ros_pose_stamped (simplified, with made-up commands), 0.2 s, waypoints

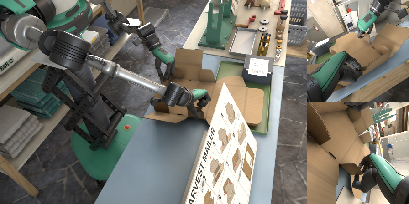R 652 -103 56, 49 2 -87, -6 100 -1, 9, tips 17 29 107, 18 62 108, 6 44 74, -10 40 66, -21 39 60. L 445 29 63, 4 -35 -93, -99 10 -8, 0, tips 17 -39 123, 22 -52 125, 6 -50 123, -12 -48 120, -28 -49 109. Base. Camera 778 -721 784, -32 61 -73, 92 39 -9
right_pose: {position: {x: 0.6524, y: -0.1030, z: 0.0562}, orientation: {x: -0.029, y: 0.967, z: 0.005, w: 0.254}}
right_gripper: {position: 0.0091}
right_thumb: {thumb_x: 0.0171, thumb_y: 0.0286, thumb_z: 0.1066}
right_index: {index_x: 0.0178, index_y: 0.0618, index_z: 0.1081}
right_middle: {middle_x: 0.0061, middle_y: 0.0436, middle_z: 0.0737}
right_ring: {ring_x: -0.0098, ring_y: 0.0402, ring_z: 0.0661}
right_little: {little_x: -0.0212, little_y: 0.0392, little_z: 0.0598}
left_pose: {position: {x: 0.4451, y: 0.0286, z: 0.0630}, orientation: {x: 0.653, y: -0.736, z: 0.149, w: 0.103}}
left_gripper: {position: 0.0000}
left_thumb: {thumb_x: 0.0172, thumb_y: -0.0392, thumb_z: 0.1233}
left_index: {index_x: 0.0217, index_y: -0.0516, index_z: 0.1253}
left_middle: {middle_x: 0.0056, middle_y: -0.0500, middle_z: 0.1229}
left_ring: {ring_x: -0.0123, ring_y: -0.0476, ring_z: 0.1203}
left_little: {little_x: -0.0279, little_y: -0.0494, little_z: 0.1094}
base: {forward: 0.0000, left: 0.0000, turn_left: 0.000}

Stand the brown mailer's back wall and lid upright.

right_pose: {position: {x: 0.6530, y: -0.1027, z: 0.0555}, orientation: {x: -0.029, y: 0.967, z: 0.005, w: 0.254}}
right_gripper: {position: 0.0040}
right_thumb: {thumb_x: 0.0172, thumb_y: 0.0316, thumb_z: 0.1065}
right_index: {index_x: 0.0188, index_y: 0.0568, index_z: 0.1081}
right_middle: {middle_x: 0.0064, middle_y: 0.0437, middle_z: 0.0739}
right_ring: {ring_x: -0.0099, ring_y: 0.0403, ring_z: 0.0664}
right_little: {little_x: -0.0214, little_y: 0.0392, little_z: 0.0597}
left_pose: {position: {x: 0.4452, y: 0.0291, z: 0.0574}, orientation: {x: 0.654, y: -0.735, z: 0.145, w: 0.105}}
left_gripper: {position: 0.0004}
left_thumb: {thumb_x: 0.0200, thumb_y: -0.0708, thumb_z: 0.1064}
left_index: {index_x: 0.0190, index_y: -0.0322, index_z: 0.1155}
left_middle: {middle_x: 0.0049, middle_y: -0.0438, middle_z: 0.1198}
left_ring: {ring_x: -0.0118, ring_y: -0.0446, ring_z: 0.1188}
left_little: {little_x: -0.0278, little_y: -0.0494, little_z: 0.1094}
